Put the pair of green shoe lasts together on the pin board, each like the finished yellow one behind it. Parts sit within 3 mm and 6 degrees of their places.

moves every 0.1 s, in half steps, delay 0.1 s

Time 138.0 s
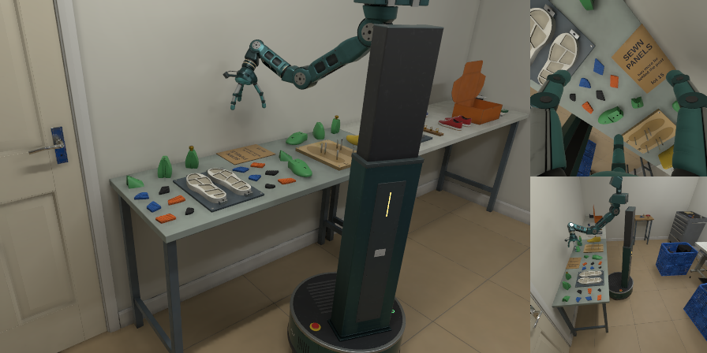C524 R483618712498600501562500579148t500416653i573542653m427542653e546582689

hold
R504502499504500505500
R510506497509500516500
R519514494515500529500
R529518491521500542500
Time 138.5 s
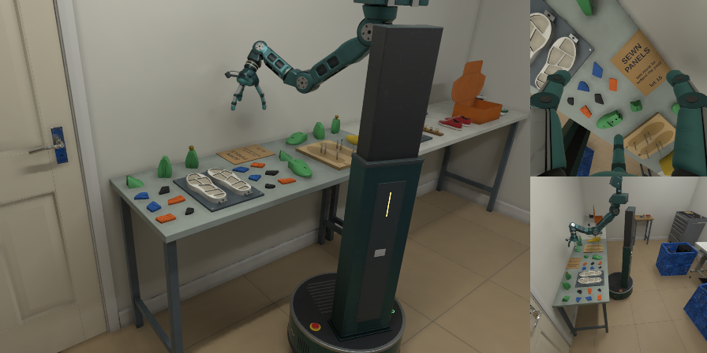C524 R485619712487599507561502579148t500416653i573542653m427542653e552590686

R538526486528500550500
R545532484531500555500
R555540481532500557500
R567550480531500555500
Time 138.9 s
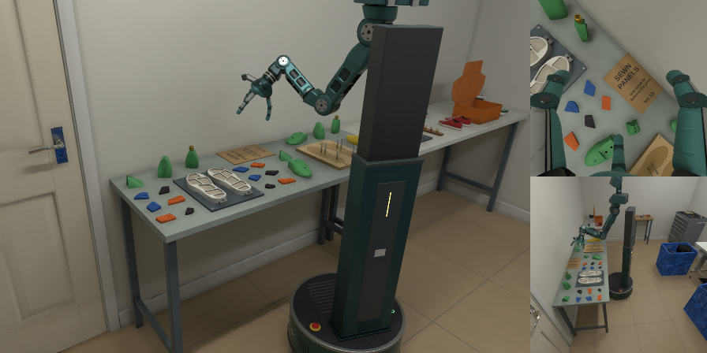C524 R493625709451583527559509580148t500416653i573542653m427542653e577610670

R582562475527502542500
R596572471521502527500
R601578469514502512500
R603582469509504502500
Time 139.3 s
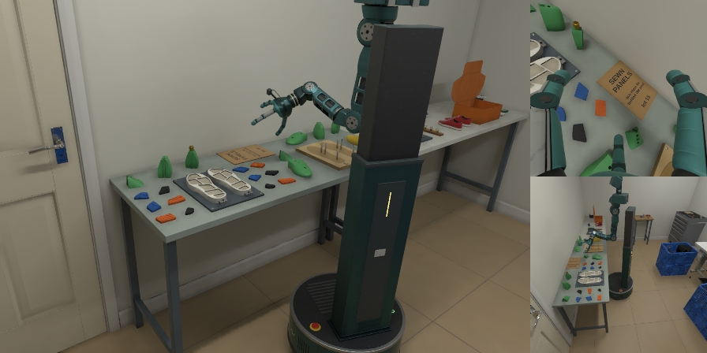C524 R514641703434564540558509581148t500416653i573542653m427542653e603616648

R603582469503504491500
R603580469497504482500
R592572472486502469500
R577560477475502453500
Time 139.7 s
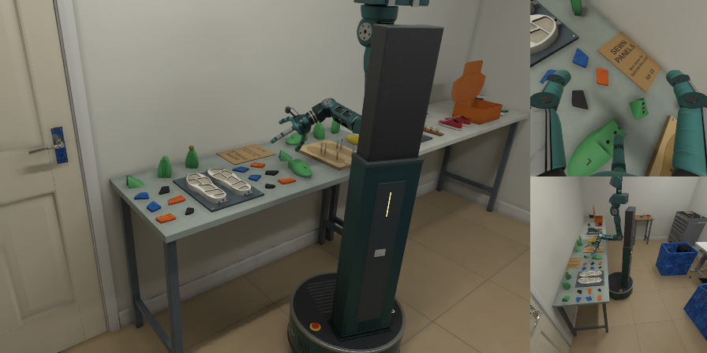C524 R533655697443573539560505580148t500416653i573542653m427542653e612614634

R559546486466502443500
R546536492461502441500
R532528496460500445500
R524524497464500450500
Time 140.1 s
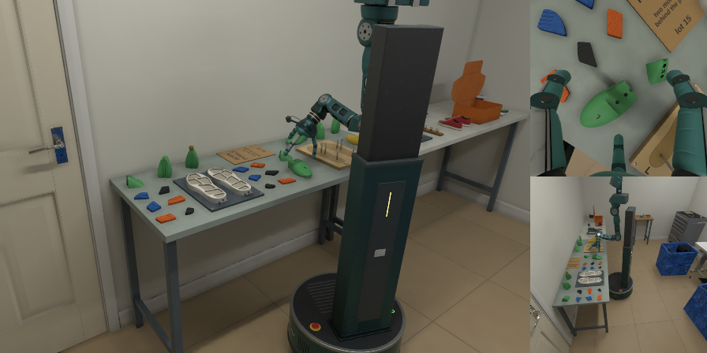C524 R545665694482597514562501579148t500416653i573542653m427542653e606616644

R518524497471500461500
R514526498479500471500
R508520498487500483500
hold
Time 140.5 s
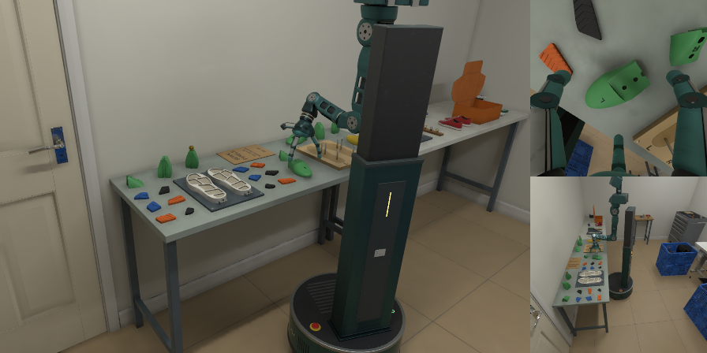C524 R548670693499600501562500579148t500416653i573542653m427542653e599616654

R500502500498500499500
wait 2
Rt500501500i499499500m501499500
Rt500502500m504498500
Rt500503501m504498501
Rt500504501i498499500m505497501
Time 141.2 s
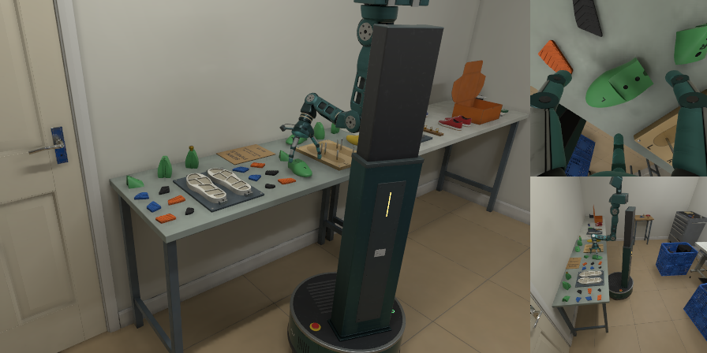C524 R548670693500600500562500579147t500418653i572541653m430540653e599616654

Rt500504501m505497501
Ri498499499
Rt500503500i497498500m504497500
Rt500503500i497498500m504498500
Rt500504500m504498500
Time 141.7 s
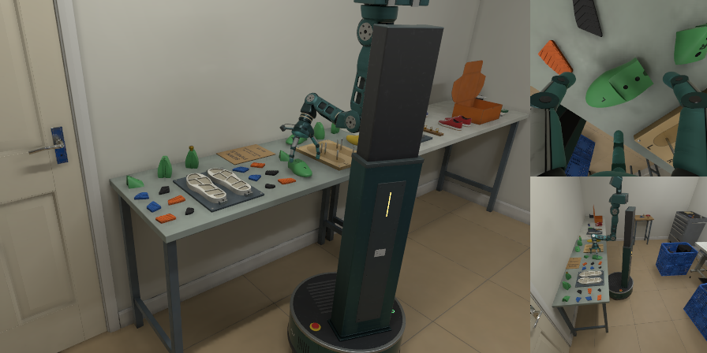C524 R548670693500600500562500579135t500424654i568539653m437536654e599616654

Rt500505500m504497499
Rt500505500m504497499
Rt500506500m505497499
Rt500506500m505497499
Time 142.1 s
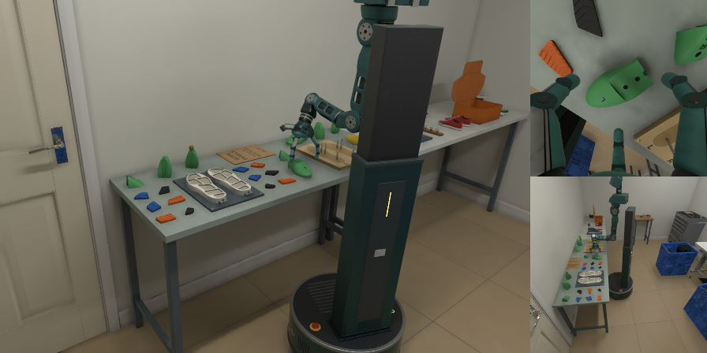C524 R548670693500600500562500579125t500430654i567538653m443533653e599616654

Rt500506500
Rt500506500
Rt500506499
Rt500505499
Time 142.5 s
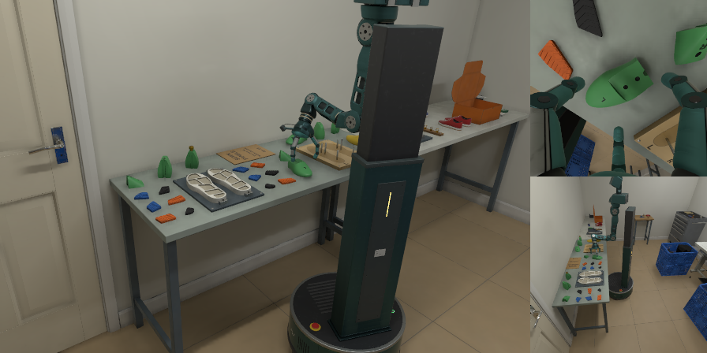C524 R548670693500600500562500579117t500438654i567538653m446531652e599616654

Rt500505499
R500502500
R500522500
R502546499502502499500
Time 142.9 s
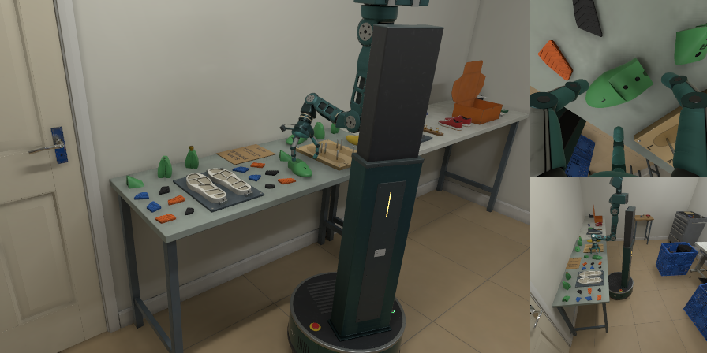C524 R548672693500600500562500579114t500443653i567538653m446531652e599616654

R501558498
R501554498
R500544500
R500534500
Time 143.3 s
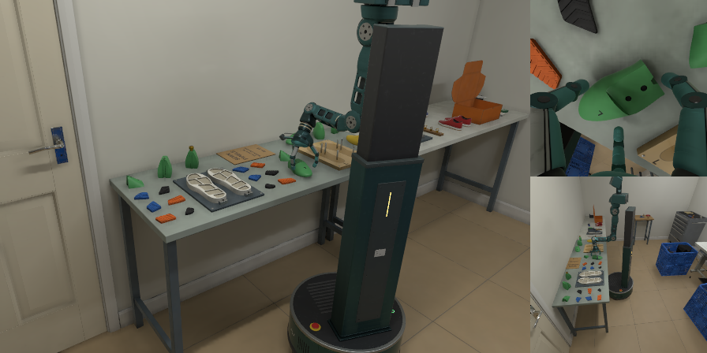C524 R548683693500600500562499578114t500443653i567538653m446531652e599616654

R500522500
R500512500
hold
hold
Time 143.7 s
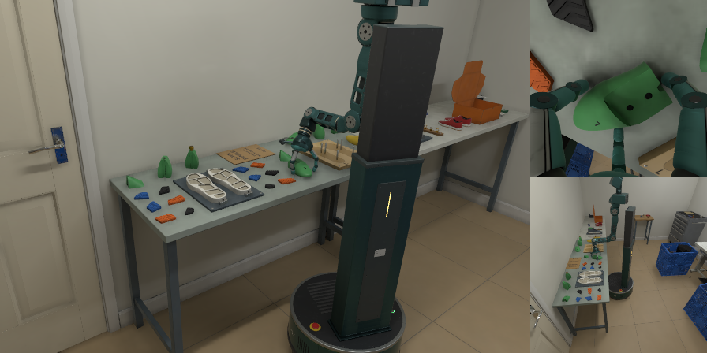C524 R548686693500600501562499578114t500443653i567538653m446531652e598616654

R500500500
hold
Rt500495500i498499500m502499500
Rt500498500i496498500m505497500
Ri496498500
Ri496498500m505497500
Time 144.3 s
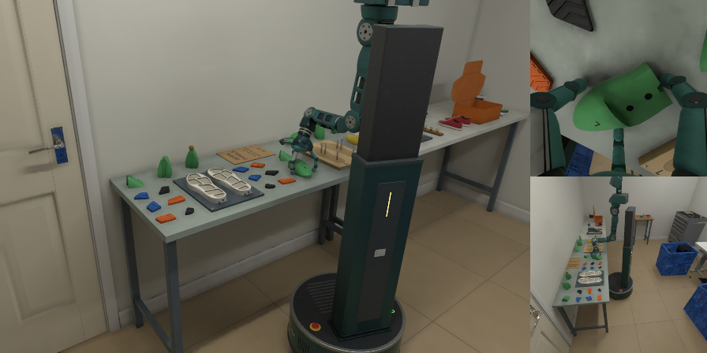C524 R548686693500600501562499578110t500440653i563537653m450529652e598616654

Ri496498500m505497500
Ri501500500m505497500
Rt500496500m505497500
Rt500498500i497498500m503499500
Rt500505500i488493501m509495499
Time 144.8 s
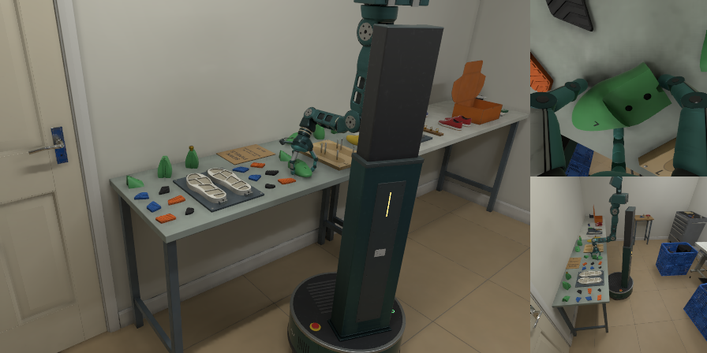C524 R548686693500600501562499578107t500438653i563536653m455526652e598616654

Rt500514500i479488502m517490498
Rt500518499i474485500m522487495
Rt500516499i478487500m519489496
hold
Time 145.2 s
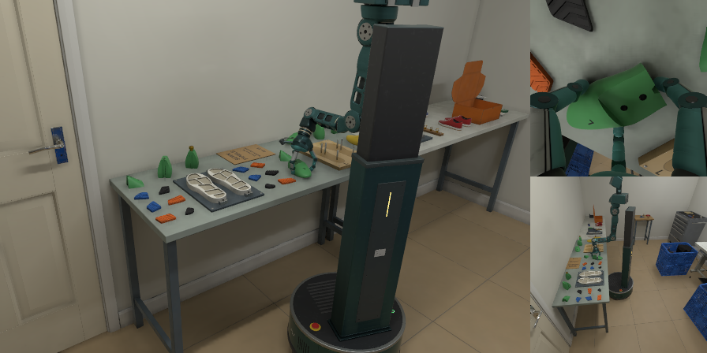C524 R548686693500600500562500578095t500443653i555532653m460523652e598616654

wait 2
R500480500
R501458502500498500500
R499440511507488502500i482489500m519489496
R502436520516476504500
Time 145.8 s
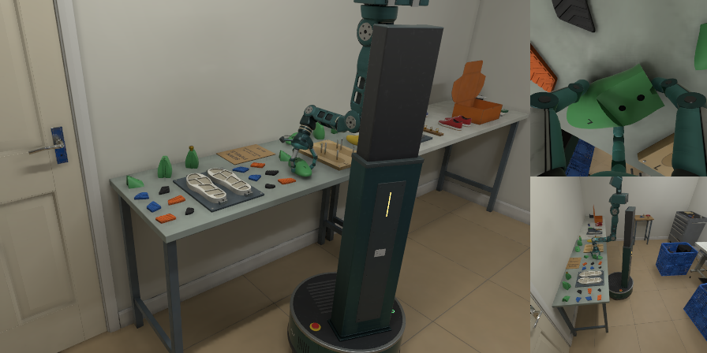C524 R548681693500600501561499579094t500443653i554531654m460523652e599616654

R502444533525460505500
R496460543530446508500
R488470550535440510500m518488495
R480476552537442512500m518488495
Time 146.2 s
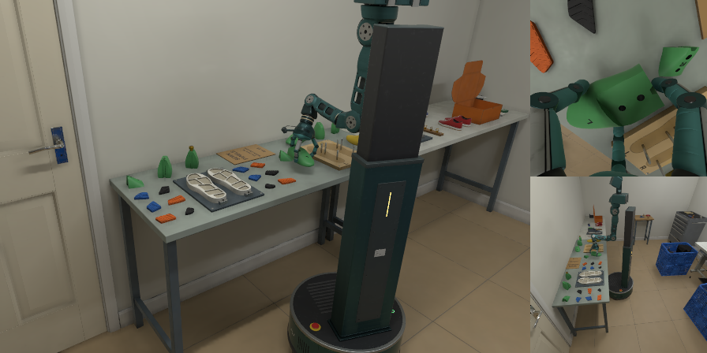C524 R548670701491598519534485593094t500443653i554531654m460523652e598616654

R477480549536442510500m518488495
R476480545536440508500m518487495
R478480536535438506500m518487495
R478480530533436505500m518487495
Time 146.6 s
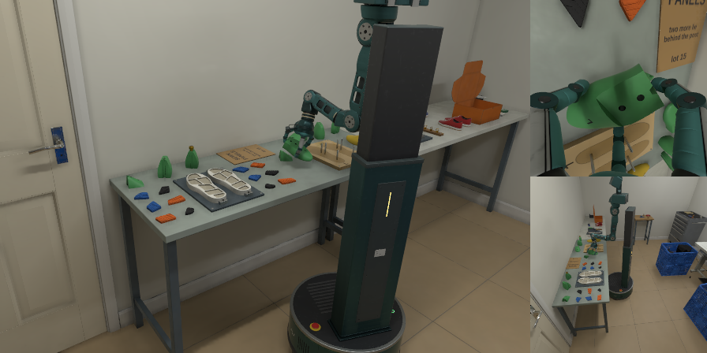C524 R543666712473589536495461592094t500443653i554531654m460523652e598616655

R480480523529436500500m517487495
R482480518527436498500m517487495
R486482510526434496500m517487495
R492484507523434493500m517486496
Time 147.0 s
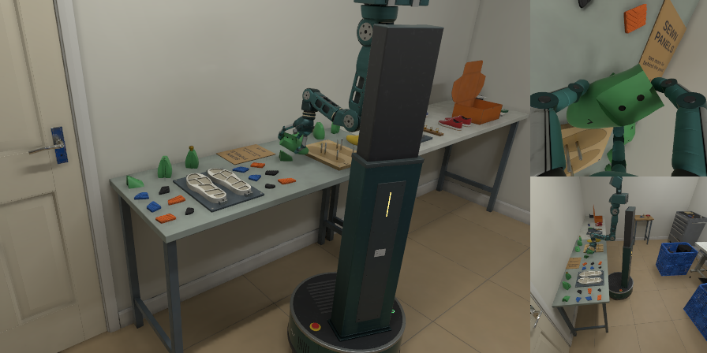C524 R538662716455581536456444570094t500443653i554531654m460523652e597616656

R494484502522434489500m517486496
R499486496519434488500m517486496
R506490492516434485500i483489499m517486495
R512492490516434483500i483489499m517486495
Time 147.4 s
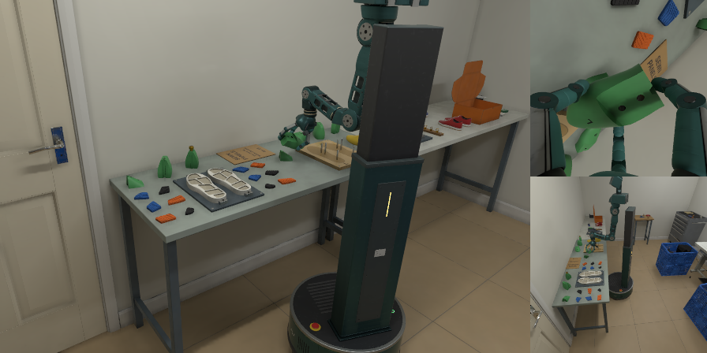C524 R537659716446580524426441532094t500443653i554531654m460523652e596616657

R520494490513434479500i483489499m516485495
R526494488510434476500i483489499m516485495
R529494493511434476500i483489500m516485496
R530492501513434475500i483489500m516485496
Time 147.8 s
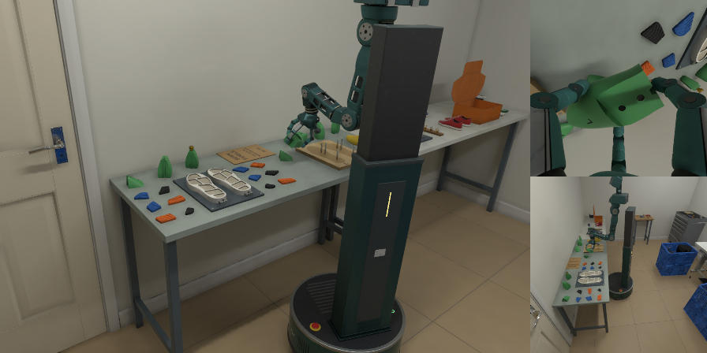C524 R542658714451587506413452487094t500443653i554531654m460523652e595616658

R532490509513436475500i483489500m516485496
R534488515515436473500i483489499m516485495
R539486519515438468500i483489499m516484495
R542484523515440466500i483489499m516484495
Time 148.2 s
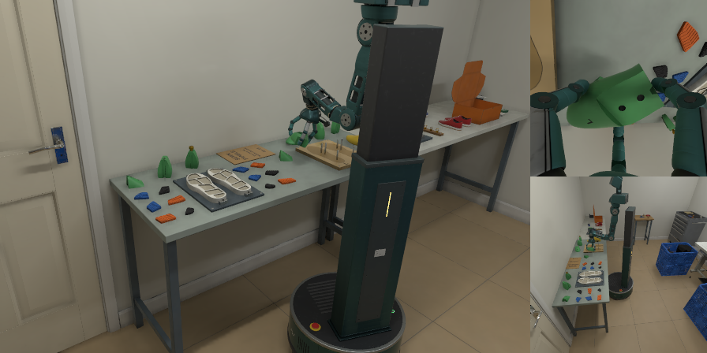C524 R549657716469595496423472443094t500443653i554531654m460523652e594615659

R542484527514446469500i483489499m516484495
R540482528512454469500i484489499m516484495
R534482523510464472500i484489499m516484495
R527484519508472479500t499516499i484489500m516484495
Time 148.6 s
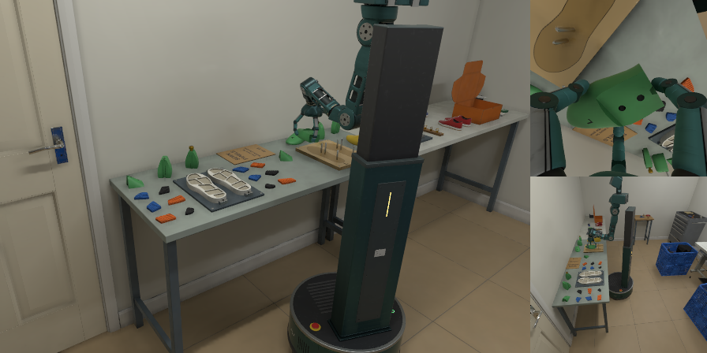C524 R558654722493600497445494417094t500443653i554531654m460523652e593615660

R516490512507484488500i484489500m516484495
Ri484489500m516484495
Ri484489500m516483495
Rt499516499i484489500m516483495
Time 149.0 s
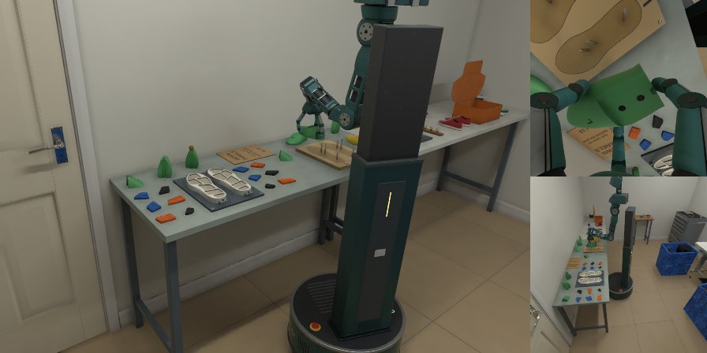C524 R561652724501600501453501412094t500443653i554531654m460523652e593615660

Rt499516499i485489500m516483495
Rt499516499i485489500m516483495
Rt499516499i485489500m516483495 B496500497
Rt499516499i485489500m516483495 B483500487
Rt499516499i485489500m516483495 B467501474
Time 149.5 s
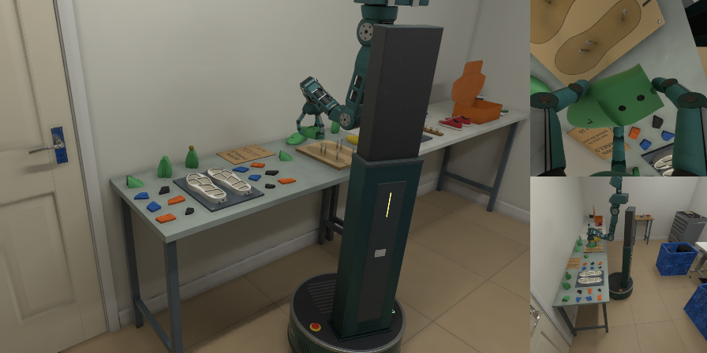C524 R563653723501600500452501412094t500443653i554531654m460523652e594615658

Ri485490500m516483495 B454501464
Rt499517499i485490500m516483495 B450502462
Rt499517499i486490500m516483495 B453502464
Ri486490500m516482495 B464501473
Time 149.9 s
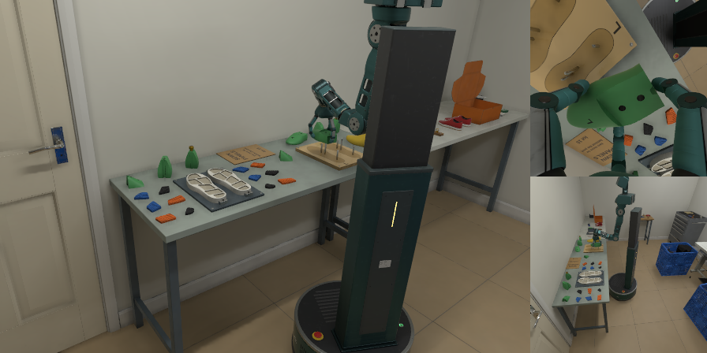C524 R579652706501600501443501418094t500443653i554531654m460523652e602615640

Ri486490500m516482495 B481500487
R494504514498498501500i486490500m516482495 B502500490
Ri486490500m516482495 B522500477
R502504512i486490500m516482495 B536499459
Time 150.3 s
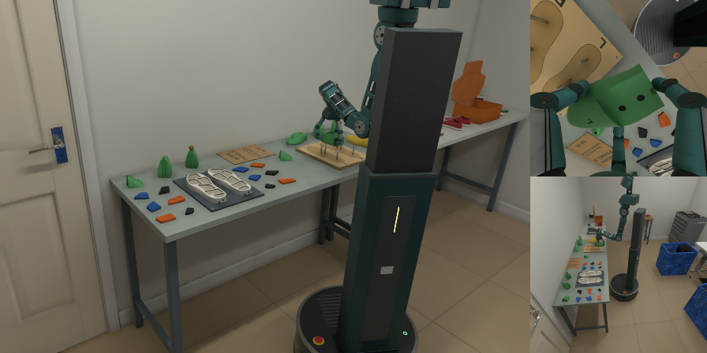C524 R583652706500600501440501420094t500443653i554531654m460523652e604615639

Ri486490500m516482495 B543498447
Ri486490500m516482495 B541498450
Ri487490500m516482495 B531499464
Ri487490500m516482495 B515500484
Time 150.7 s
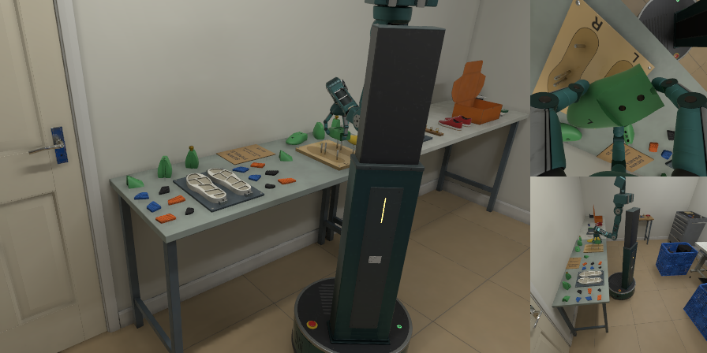C524 R597653729500600500429500430094t500443653i554531654m460523652e608615656

R496492487i487490500m516482495 B511500500
Rt499517498i487490500m516481495 B521500508
Rt499517498i487490500m516481495 B537500512
Ri487490500m516481495 B549501514
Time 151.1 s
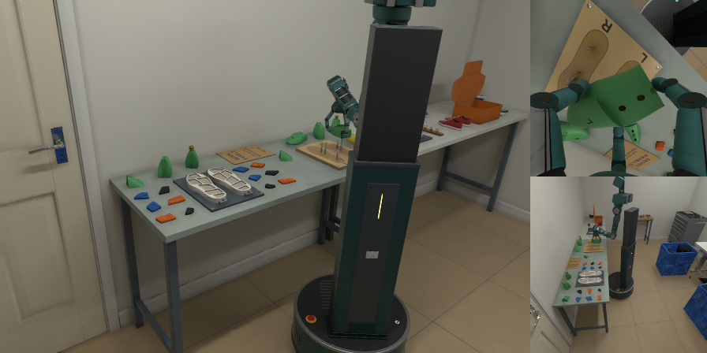C524 R595651733500600502430501429094t500444653i554531653m460523652e607615665

Rt499517499i487490500m516481495 B556501515
Rt499517499i487491500m516481495 B557501514
Rt499517498i488491500m516481494 B551500511
Rt499518498i488491500m516481494 B538500510
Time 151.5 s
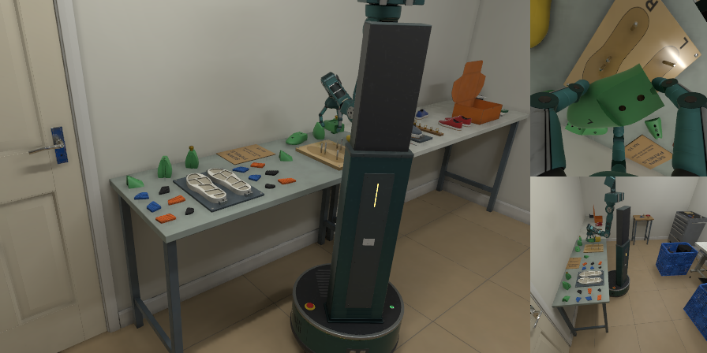C524 R591653759500600500433500426094t500443653i554531653m460523652e606615688

Rt499518498i488491500m516481494 B523500507
Rt499518498i488491500m515481494
Rt499518498i488491500m515481494
Rt499518498i488491500m515481494
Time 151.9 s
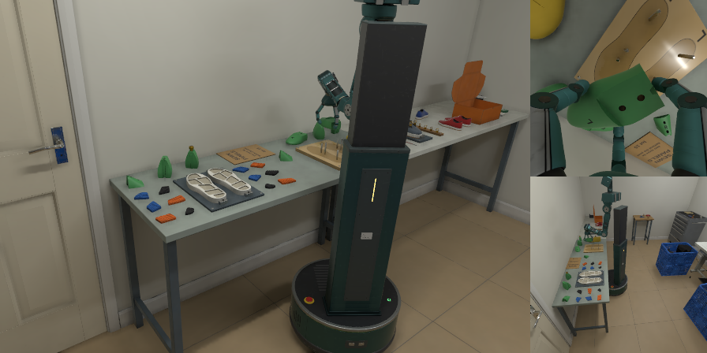C524 R589652763500600500434500425094t500444653i554531653m460523652e605615694

Rt499518498i488491500m515481495
Rt499518498i488491500m515480495
Rt499518498i488491500m515480495
Rt499518498i489491500m515480495
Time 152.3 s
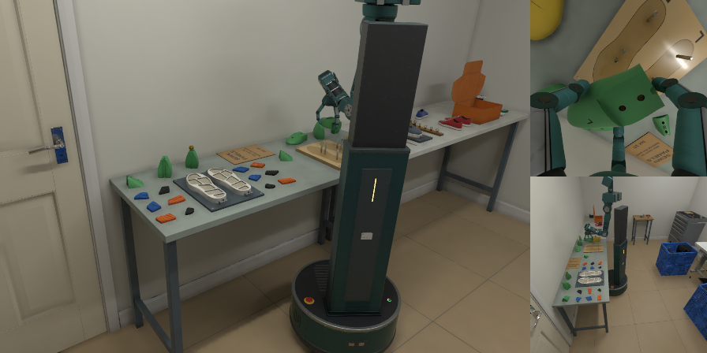C524 R589652763500600500434500425094t500444653i554531653m460523652e605615693

Rt499518498i489491500m515480495
Rt499518498i489491500m515480495
Rt499518498i489491500m515480494
Rt499518498i489491500m515480494
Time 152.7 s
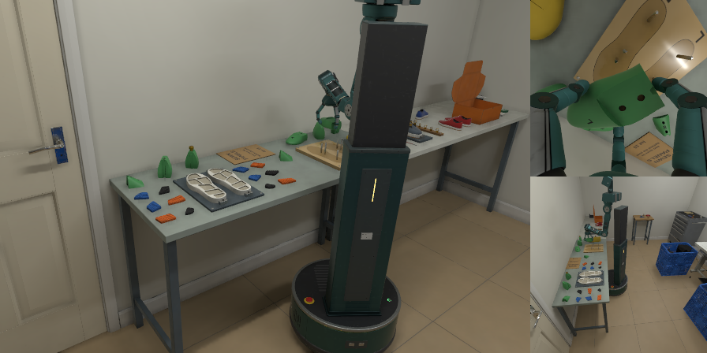C524 R589652763500600500434500425094t500444653i554531653m460523652e605615693

R493502492500496500500t499518498i489491500m516480495
R485504479500492500500t499518499i489491500m516480495
R472510463500486500500t499518499i489491500m516480495
R462514449501482502500t499518498i489491500m516480494
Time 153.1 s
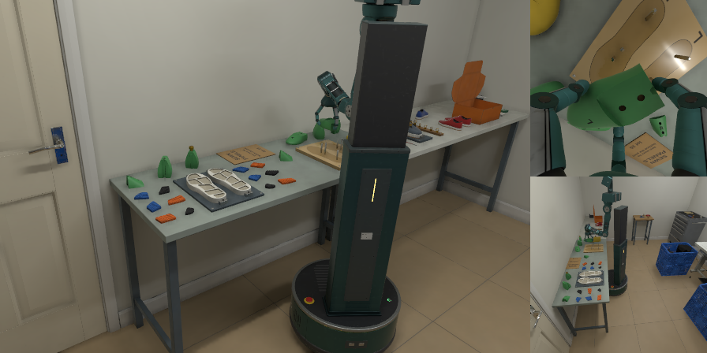C524 R586654759500600500438500421094t500444653i554531653m460523652e606616690

R454518437501478502500t499518498i489491500m516480495
R451520433501476502500t499518498i489491500m516480495
R462532451500482500500t499518498i489491500m516480495
R481542472498490501500t499518498i489491500m516480494
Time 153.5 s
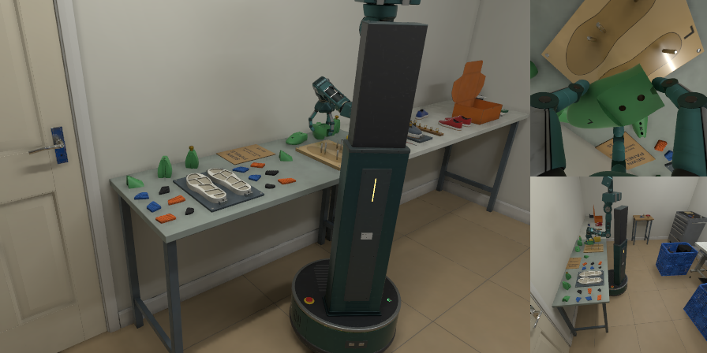C524 R576660746500600501452501412094t500444653i554531653m460523652e610616682

R493534490t499518498i489491500m516480494
Rt499518498i490491500m516480494
Rt499518498i490491500m516480494
Rt499517498i490491500m516480494
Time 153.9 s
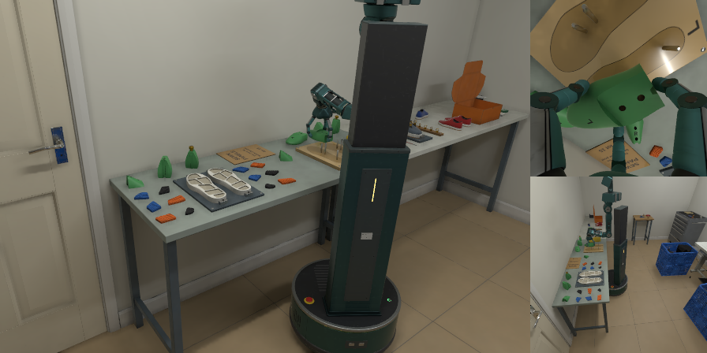C524 R576663745499600500452500412094t500444653i554531653m460523652e611617681

Rt499517498i490491500m516480494
R502500499502498501500t499518498i490491500m516480494
R506504498504496501500t499518498i490491500m516480495
R506508498t499518498i490491500m516480494
R502508499t499517498i490491500m516480494
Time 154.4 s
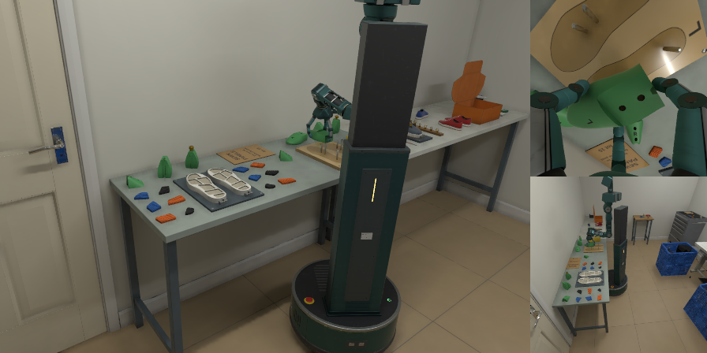C524 R577664745499600502454501411094t500444653i554531653m460523652e612616680

R500510500t499517498i490491500m516480494
R500510500t499518499i490491500m516481495
R500510500t499518499i490491500m516481495
R502510499t499518499i490491500m516481495
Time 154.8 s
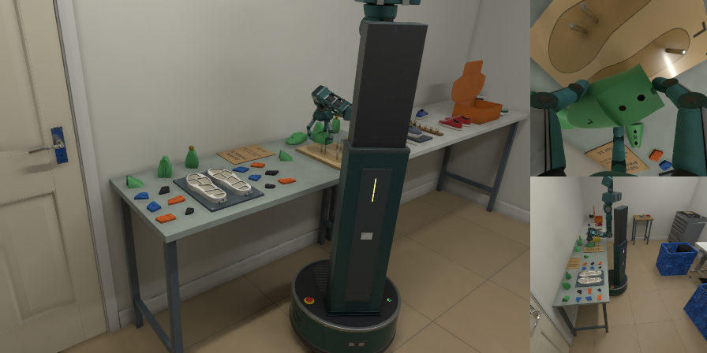C524 R576667745499600502454501411094t500444653i554531653m460523652e613616680

R501510498t499518498i490491500m516481495
R499510498t499518498i490491500m516481495
R500510500t499518498i490491500m516481495
R500510500t499518498i490491500m516481495
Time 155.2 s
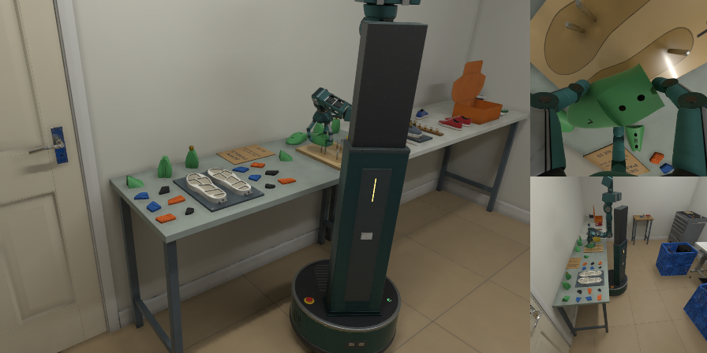C524 R577669745499600502454501411094t500444653i554531653m460523652e613616679

R500510500t499518498i490491500m516481495
R500508500t499518498i490491500m516481495
R500508500t499517498i490491500m516481495
R500510500t499517498i490491500m516481495
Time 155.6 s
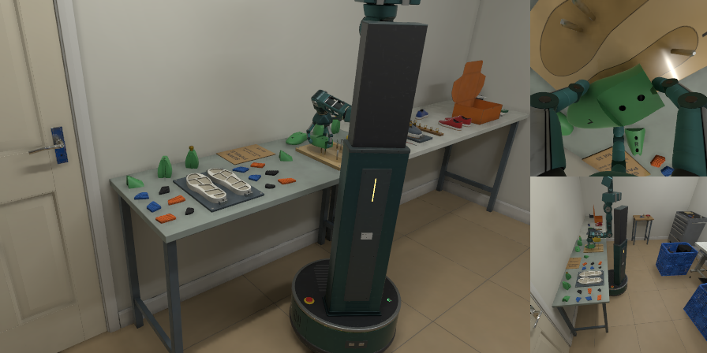C524 R577671745499600502454501411094t500444653i554531653m460523652e613616679

R500510500t499518498i490491500m516481495
R500510500t499518498i490491500m516481495
R500510500t499518498i490491500m516481495
R501510498t499518498i490491500m516481495
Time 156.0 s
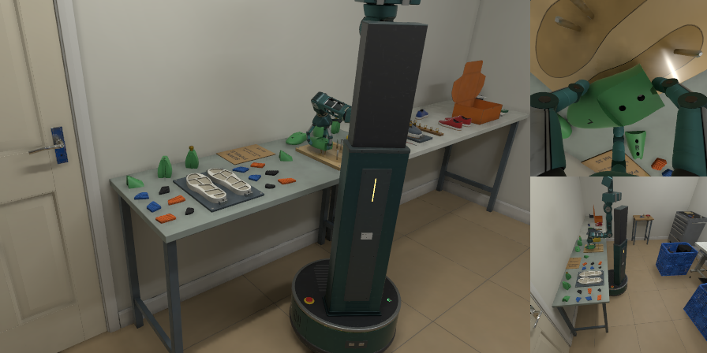C524 R577674745499600502454501411094t500444653i554531653m460523652e613616679

R500510500t499518499i490491500m516481495
R500510500t499517499i490491500m516481495
R500510500t499517498i490491500m516481495
R500508500t499518498i490491500m516481495
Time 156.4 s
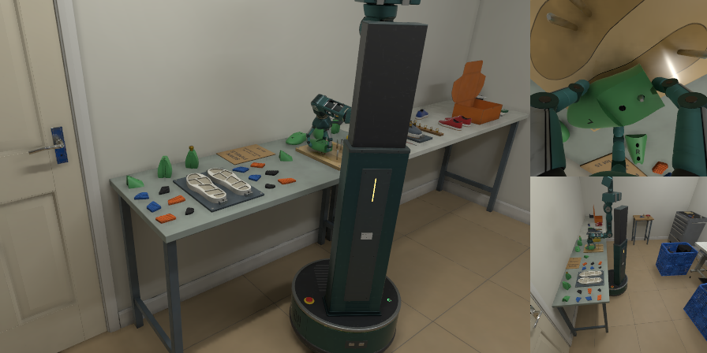C524 R577677745499600502454501411094t500444653i554531653m460523652e613616679

R500510500t499518498i490491500m516481495
R500510500t499518498i490491500m516481495
R500510500t499518498i490491500m516481495
R500508500t499518498i490491500m516481495
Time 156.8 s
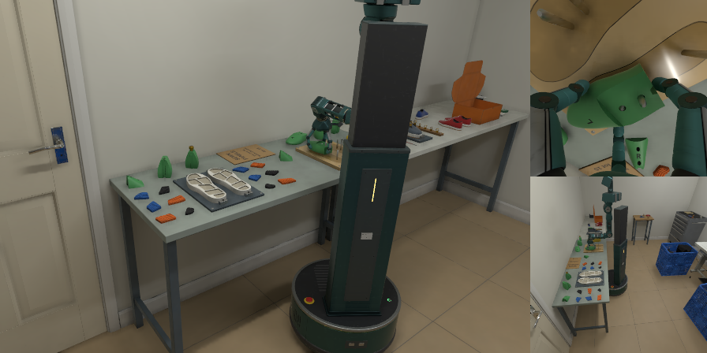C524 R577679745499600502454501411094t500444653i554531653m460523652e613616679

R500510500t499517498i490491500m516481495
R500510500t499517498i490491500m516481495
R500506500t499518498i490491500m516481495
Rt499517499i490491500m516481495
